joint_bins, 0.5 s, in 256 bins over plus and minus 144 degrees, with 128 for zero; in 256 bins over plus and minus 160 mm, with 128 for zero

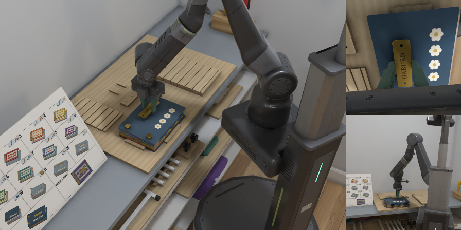R joints -66 39 102 0 39 126, 293 358 885, 0 0 -100, -87 -49 0, 29. Torso joints 474. Base. Camera -764 841 1961, 63 -35 -69, -49 -87 -1

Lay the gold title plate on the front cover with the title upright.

127 129 130 128 125 129 59 128 128 128 128
